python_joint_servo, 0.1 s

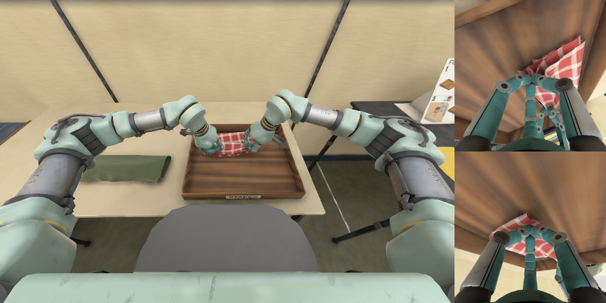R joints 79 36 -83 102 -127 87 104, 536 -101 42, 17 27 -95, -46 87 17, 2, tips 0 -6 147, 5 6 147, -11 6 143. L joints 78 30 -84 107 -137 92 62, 519 53 42, 22 -24 -95, 96 24 17, 2, tips 0 11 146, 5 -3 148, -10 -4 147. Torso joints 277. Base. Head 0 50. Camera 103 0 528, 64 0 -77, 0 -100 0
right.servo_j([1.374, 0.624, -1.456, 1.781, -2.220, 1.517, 1.819])
right.gripper.move(0.002)
right.move_thumb(0.000, -0.006, 0.147)
right.move_index(0.005, 0.006, 0.147)
right.move_middle(-0.011, 0.006, 0.143)
left.servo_j([1.363, 0.517, -1.457, 1.859, -2.386, 1.602, 1.086])
left.gripper.move(0.002)
left.move_thumb(0.000, 0.011, 0.146)
left.move_index(0.005, -0.003, 0.148)
left.move_middle(-0.010, -0.004, 0.147)
torso.move(0.277)
base.move(0.000, 0.000, 0.000)
head.move(-0.001, 0.871)

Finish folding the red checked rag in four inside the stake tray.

right.servo_j([1.353, 0.623, -1.460, 1.774, -2.232, 1.499, 1.821])
right.gripper.move(0.000)
right.move_thumb(0.000, -0.011, 0.145)
right.move_index(0.008, 0.004, 0.144)
right.move_middle(-0.013, 0.007, 0.144)
left.servo_j([1.342, 0.515, -1.464, 1.851, -2.400, 1.585, 1.088])
left.gripper.move(0.000)
left.move_thumb(0.000, 0.014, 0.145)
left.move_index(0.008, -0.004, 0.145)
left.move_middle(-0.010, -0.005, 0.145)
